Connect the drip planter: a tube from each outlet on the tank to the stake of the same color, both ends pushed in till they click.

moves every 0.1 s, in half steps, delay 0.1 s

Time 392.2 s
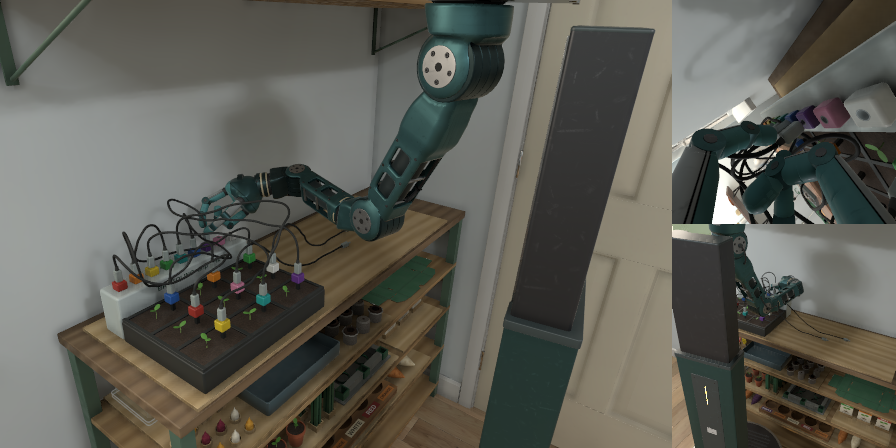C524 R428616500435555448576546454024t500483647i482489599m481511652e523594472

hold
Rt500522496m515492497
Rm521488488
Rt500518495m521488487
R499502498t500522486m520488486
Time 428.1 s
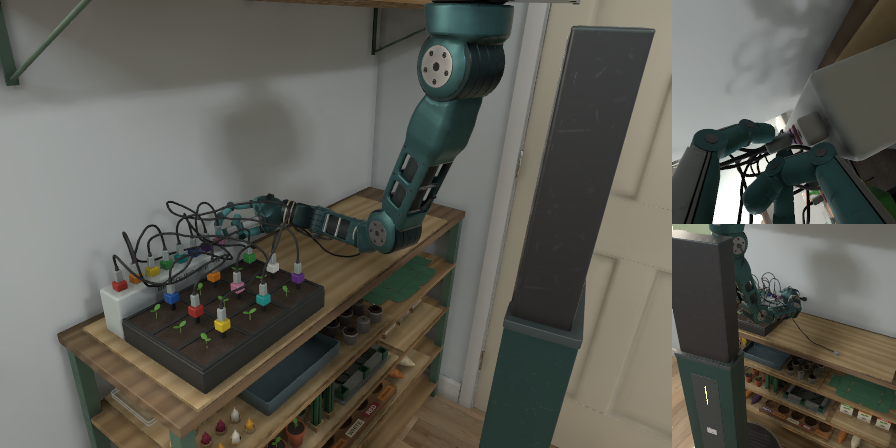C524 R433622507411527464545563437026t500481649i482489599m480511653e531598467

Rt500502497
R500498500499500498500t500502496
R499494498498500490500t500500496
R498486496497500482500t500502496
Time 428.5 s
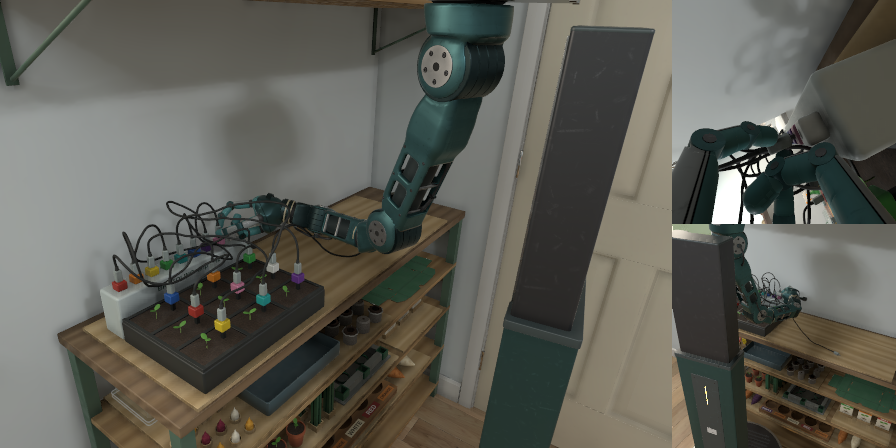C524 R433622507411528464545563437023t500484645i482489599m481511653e531598467

R497478497496500474500t500500501
R497476499496500469500t500499504
R497478499496500474500
R500484500496500480500t500499503
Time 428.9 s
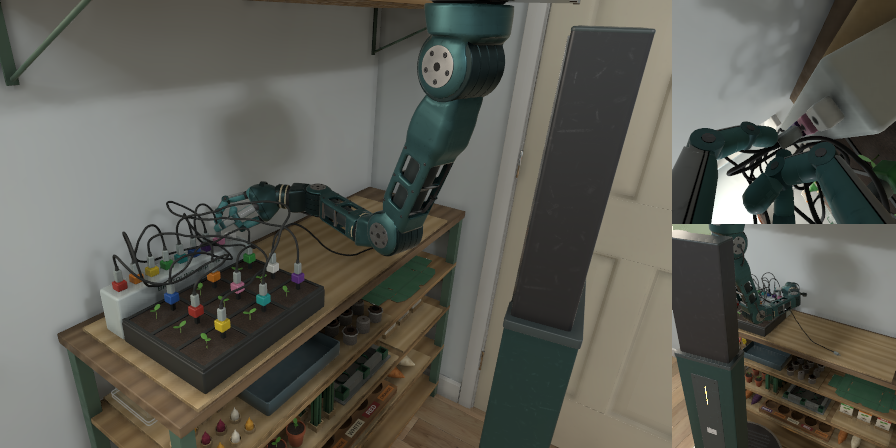C524 R433617507418544463557551436023t500483646i482489599m481511653e531599465

Rt500499502
hold
R500500500499500498500
hold
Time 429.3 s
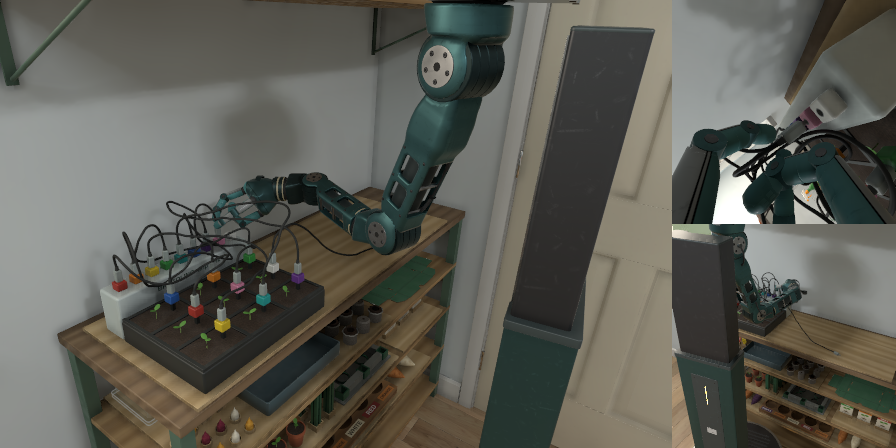C524 R433616507421549462560546435024t500482648i482489599m481511653e531598466

hold
Rt500511499m508495500
Rt500522495m521488488
Rm521488487
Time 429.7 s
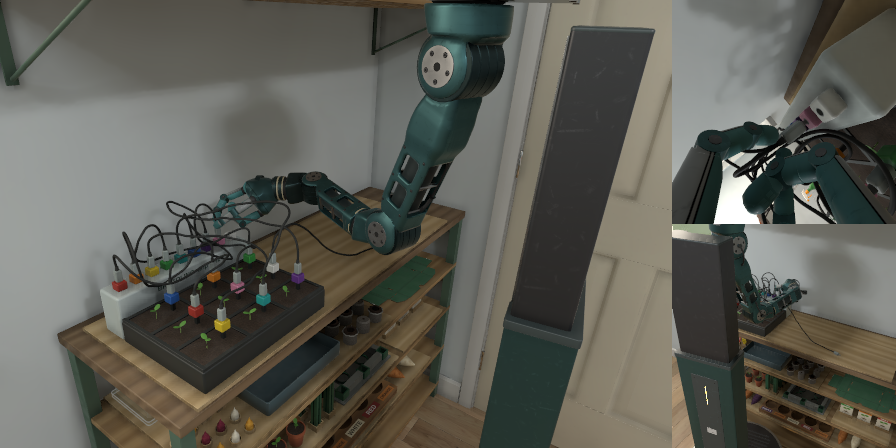C524 R433616507422549462560546435017t500489648i482489599m485509653e530598466

Rt500515494m520488486
Rt500522485m520489485
R499504498500500500500t500523484
hold
